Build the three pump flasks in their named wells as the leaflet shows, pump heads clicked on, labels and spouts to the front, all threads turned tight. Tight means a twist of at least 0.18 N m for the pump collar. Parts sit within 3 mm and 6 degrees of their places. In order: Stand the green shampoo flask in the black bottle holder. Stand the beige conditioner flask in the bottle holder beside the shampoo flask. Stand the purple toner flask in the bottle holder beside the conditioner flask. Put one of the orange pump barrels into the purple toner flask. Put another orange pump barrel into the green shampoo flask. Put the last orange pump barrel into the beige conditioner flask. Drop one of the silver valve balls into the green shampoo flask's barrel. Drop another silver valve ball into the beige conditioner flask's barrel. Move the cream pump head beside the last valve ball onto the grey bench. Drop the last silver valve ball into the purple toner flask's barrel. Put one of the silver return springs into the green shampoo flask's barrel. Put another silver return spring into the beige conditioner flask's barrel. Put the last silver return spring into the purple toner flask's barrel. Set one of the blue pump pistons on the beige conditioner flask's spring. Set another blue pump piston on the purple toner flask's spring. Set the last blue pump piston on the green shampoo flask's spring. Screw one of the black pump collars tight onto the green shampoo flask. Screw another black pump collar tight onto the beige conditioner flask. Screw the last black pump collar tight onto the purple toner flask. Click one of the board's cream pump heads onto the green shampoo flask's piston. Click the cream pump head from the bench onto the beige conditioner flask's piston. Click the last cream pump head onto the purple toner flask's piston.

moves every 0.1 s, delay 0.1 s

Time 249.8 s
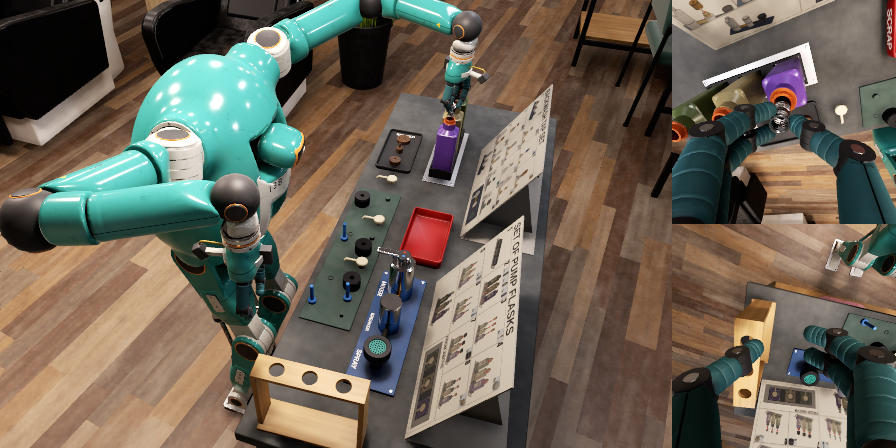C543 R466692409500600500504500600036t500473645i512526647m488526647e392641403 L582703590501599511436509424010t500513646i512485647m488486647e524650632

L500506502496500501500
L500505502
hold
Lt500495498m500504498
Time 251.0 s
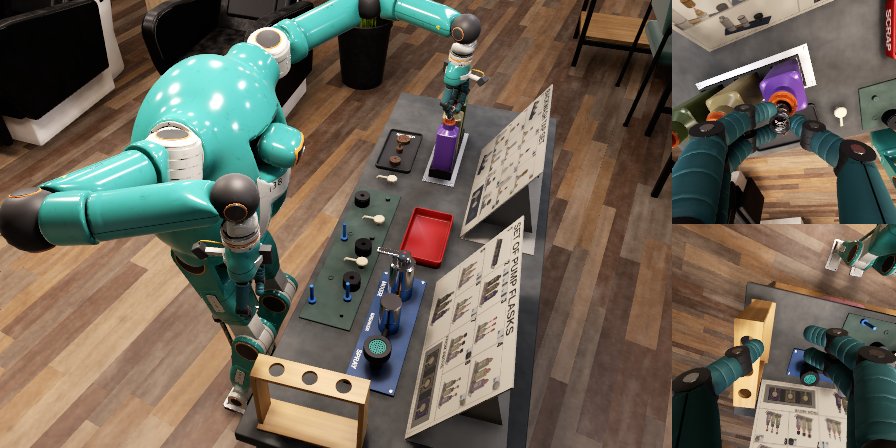C543 R466692409500600500504500600036t500473645i512526647m488526647e392641403 L582707591500600508436506424010t500513646i512485647m488486646e524651633

L500497500
hold
hold
hold
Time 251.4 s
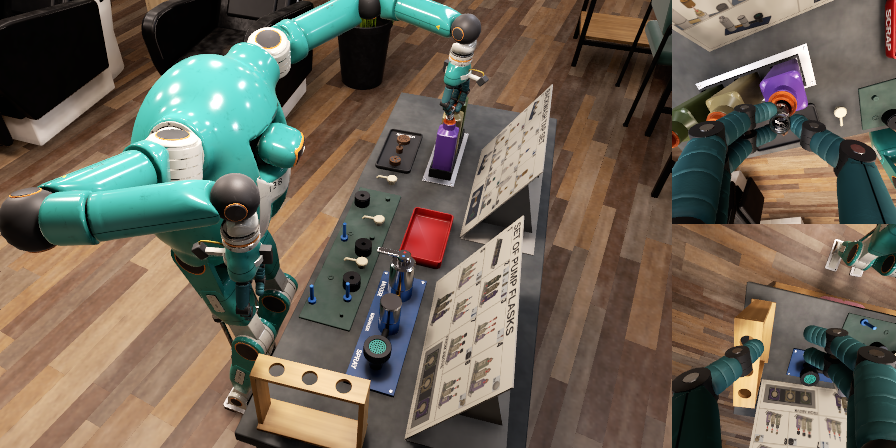C543 R466692409500600500504500600036t500473645i512526647m488526647e392641403 L582707591500600508436506424010t500513646i512485647m488486646e524651633

hold
L500501500
L500502500
L500504500
L500500500
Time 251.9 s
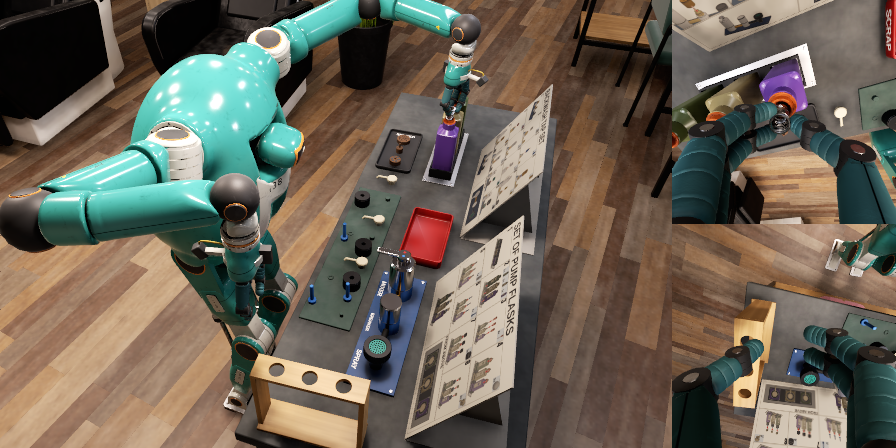C543 R466692409500600500504500600036t500473645i512526647m488526647e392641403 L582707591500600508436506424010t500513646i512485647m488486646e524651633

hold
hold
hold
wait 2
L500493500
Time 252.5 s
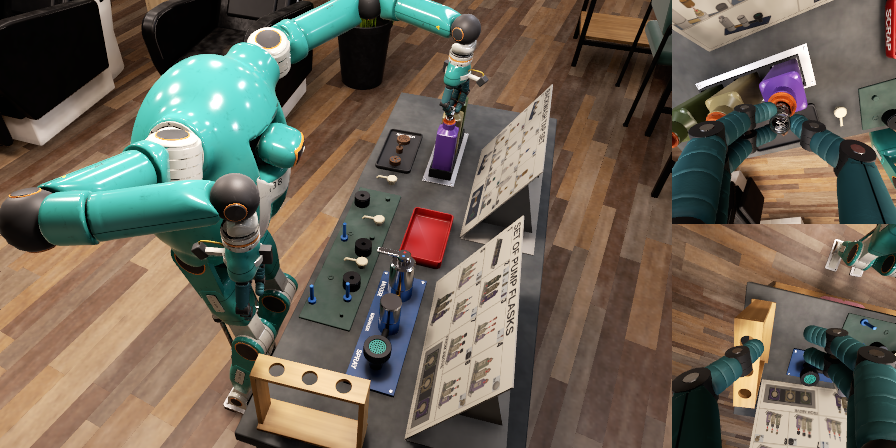C543 R466692409500600500504500600036t500473645i512526647m488526647e392641403 L582707591500600508436506424010t500513646i512485647m488486646e524651633

L499486501
L497486504
L496491506
L497496504
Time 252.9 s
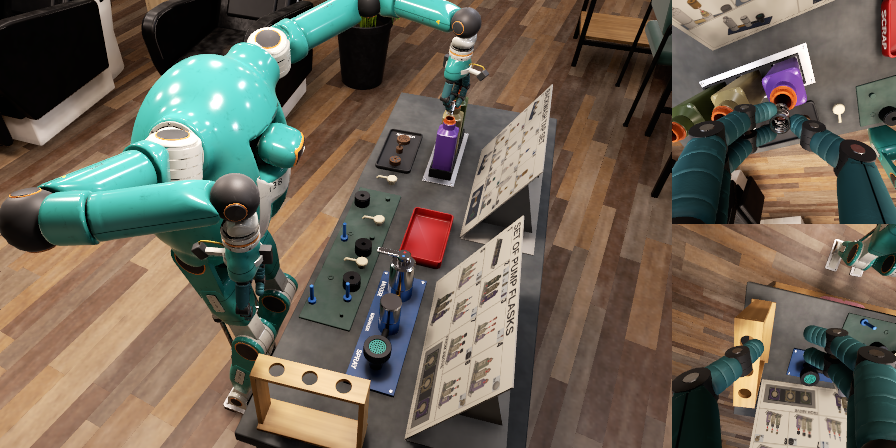C543 R466692409500600500504500600036t500473645i512526647m488526647e392641403 L581702592500600508436506424010t500513646i512485647m488486646e523649634

L499499501
L500500500
hold
L501500500499500501500
L503503497495500504500
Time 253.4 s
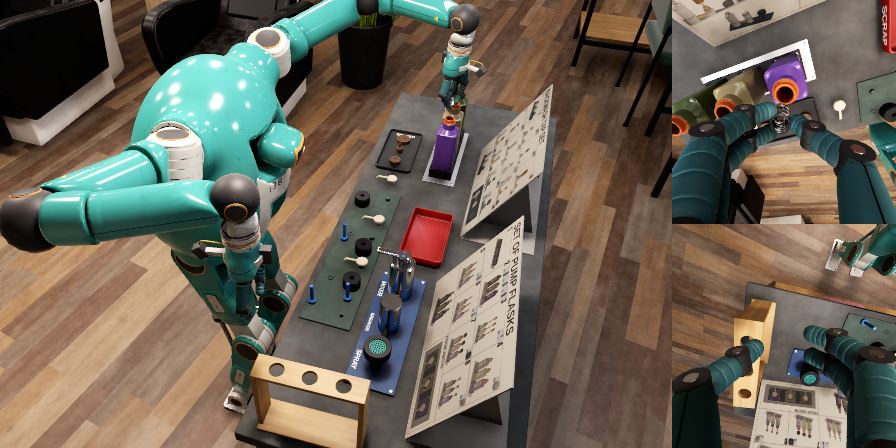C543 R467692409500600500504500600036t500473645i512526647m488526647e392641403 L580701592500600507436506424010t500513646i512485647m488486646e522649635

L506507495491500506500
L505505496493500504500
hold
hold
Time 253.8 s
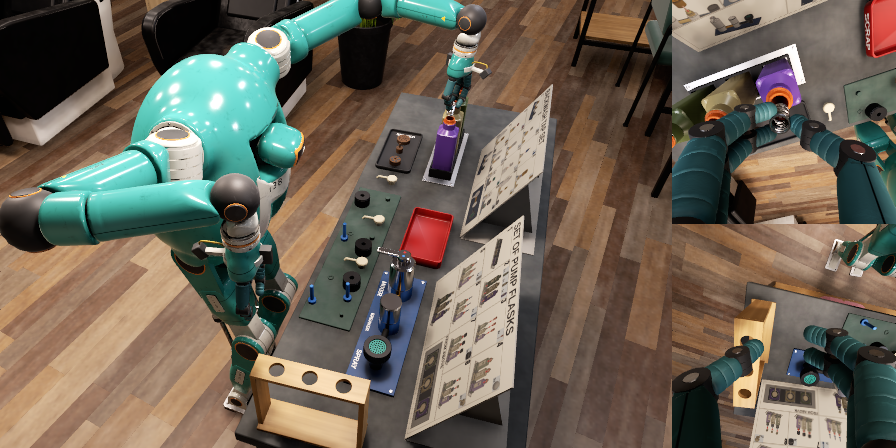C543 R467692409500600500504500600036t500473645i512526647m488526647e392641403 L582703591494600498436494424010t500513646i512485647m488486646e524651633

hold
L499502501499500496500
L499504502498500492500
L498505502498500493500
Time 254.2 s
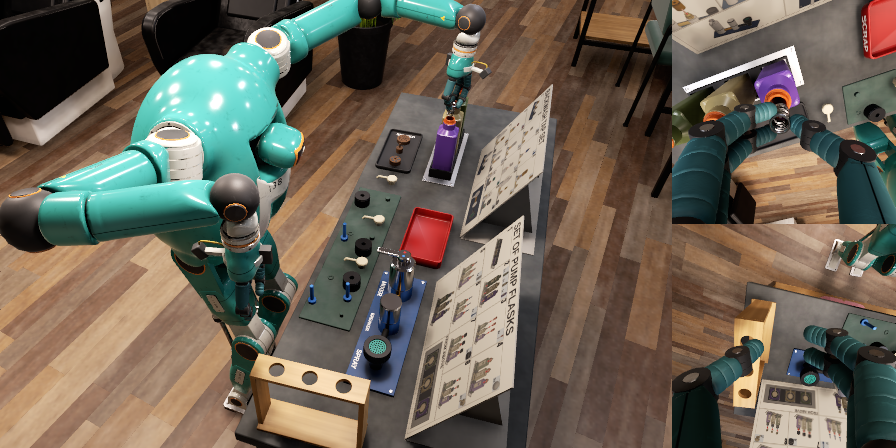C543 R467692409500600500504500600036t500473645i512526647m488526647e392641403 L582704591498600497435497424010t500513646i512485647m488486646e521651636

L498504501498500496500
L500503500
L501501500
hold
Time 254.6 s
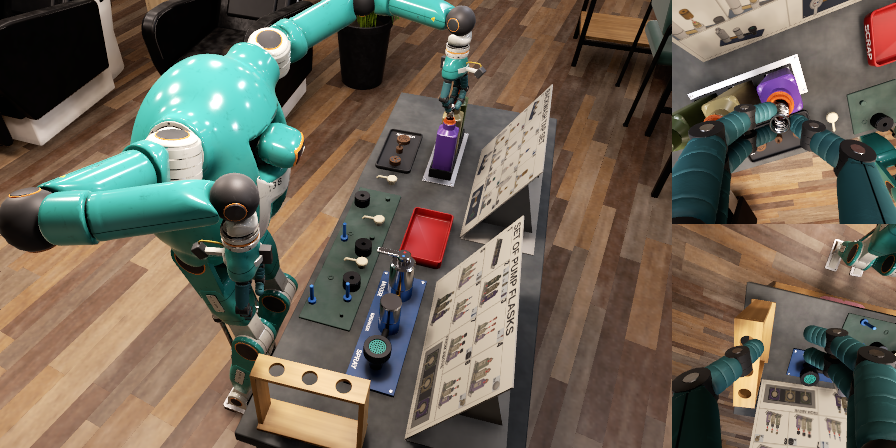C543 R466692409500600500504500600036t500473645i512526647m488526647e392641403 L582705591504600495435499424010t500513646i512485647m488486646e520651638

hold
hold
L500502500i500507497m500502499
L500504500
L500505500
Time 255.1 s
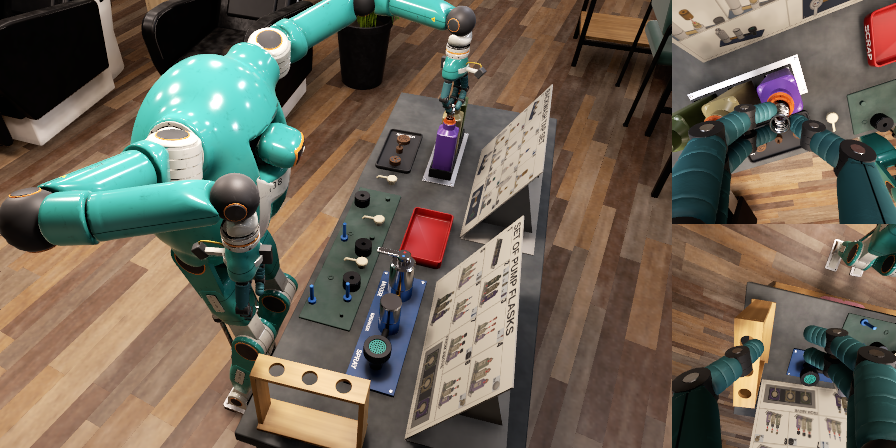C543 R466692409500600500504500600036t500473645i512526647m488526647e392641403 L582706591503600495435498424010t500513646i512486646m488486646e520651639

L500505500
L500505500
L500505500
L500505500
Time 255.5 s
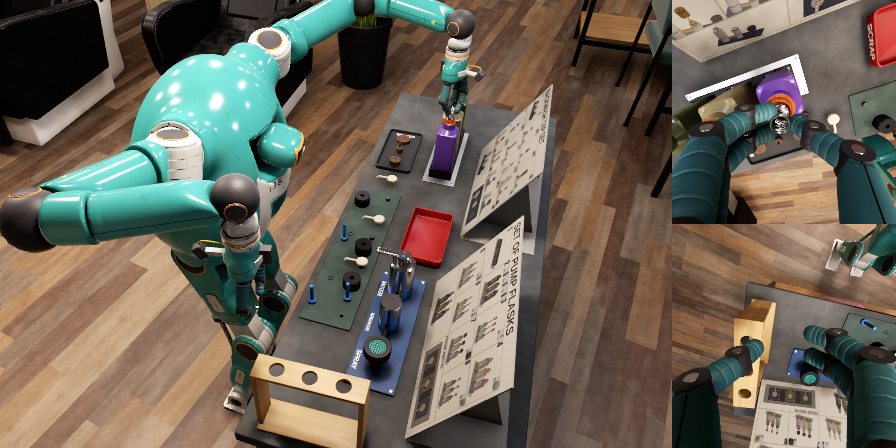C543 R466692409500600500504500600036t500473645i512526647m488526647e392641403 L582708591503600495435498424010t500513646i512486646m488486646e520652639

L499505500
L499505500
L500505501
L500505500
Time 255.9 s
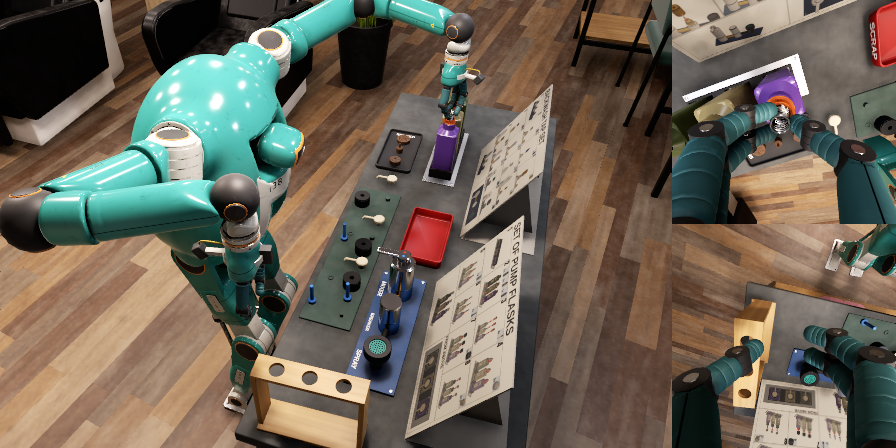C543 R467692409500600500504500600036t500473645i512526647m488526647e392641403 L581710591503600495435498424010t500513646i512486646m488486646e520652639

L500505500
L500503500
hold
L500500500
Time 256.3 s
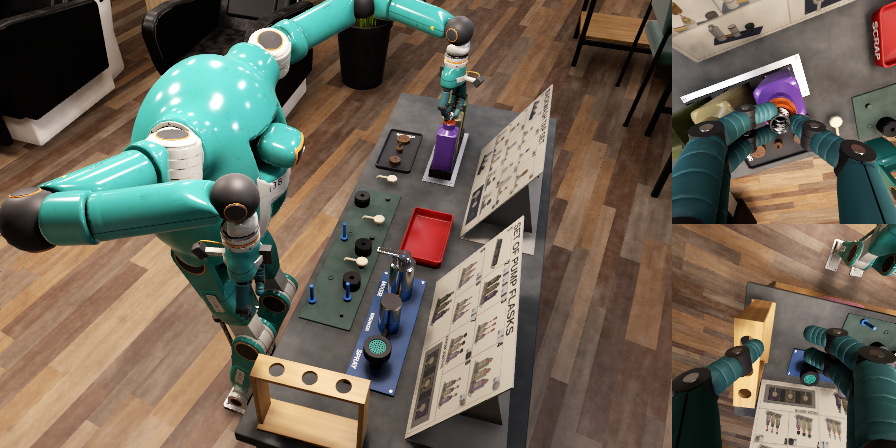C543 R466692409500600500504500600036t500473645i512526647m488526647e392641403 L581712591503600495435498424010t500513646i512486646m488486645e520653639

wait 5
Lt500497499i500503499m500501500
Lt500501500i500501500m500501500
Lt500502500i500499500m500498500
Lt500503500i500497500m500497500
Lt500503500i500496500m500495500
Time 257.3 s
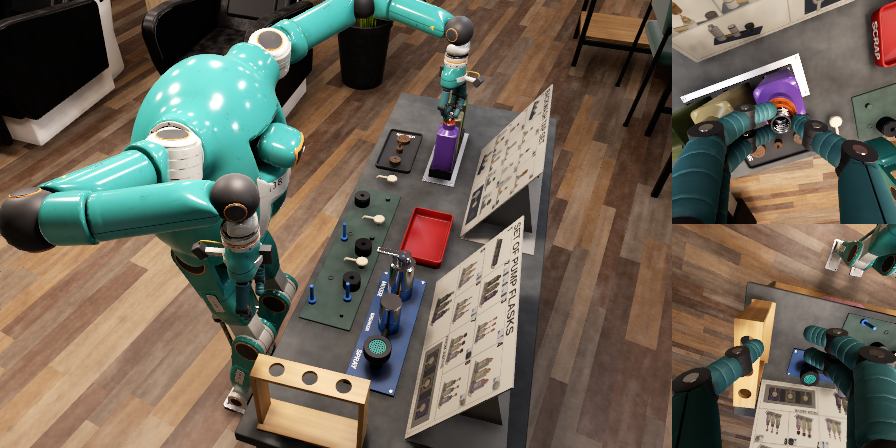C543 R466692409500600500504500600036t500473645i512526647m488526647e392641403 L581712591503600495435498424014t500516646i512485646m488485646e520653639

Lt500506499i500494500m500493500
Li500494500
Li500498500m500498501
L499496499t500501500m500501501
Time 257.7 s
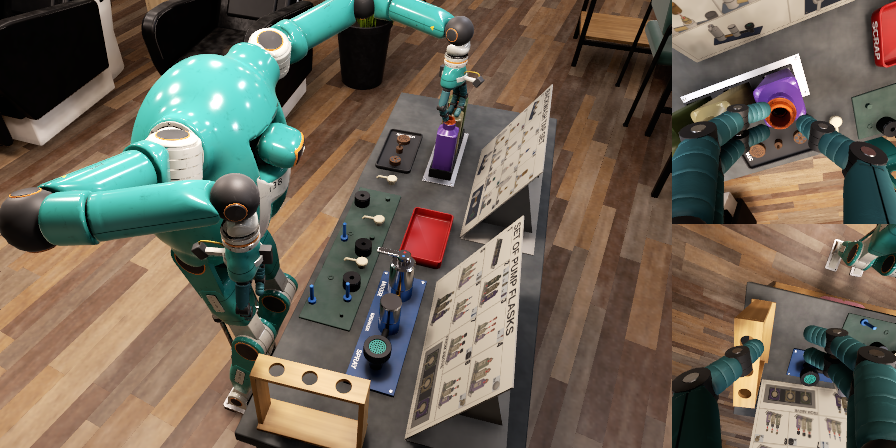C543 R467692409500600500504500600036t500473645i512526647m488526647e392641403 L581712591503600495435498424025t500521645i512479646m488479646e520653639

L497489496
L491487488m500501500
L483492478
L476499468
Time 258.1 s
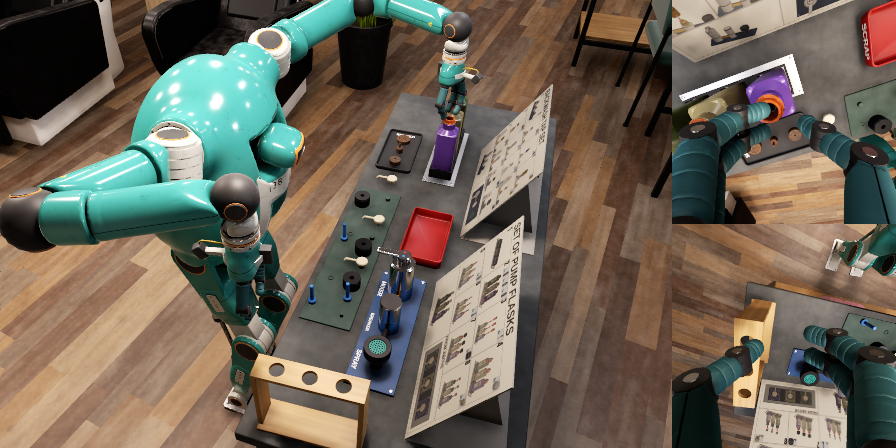C543 R466692409500600500504500600036t500473645i512526647m488526647e392641403 L577707586504600495435499424024t500521645i512480646m488480646e520652639

L471504461501500500500
L468507457
L468509457
L468511457500500500500
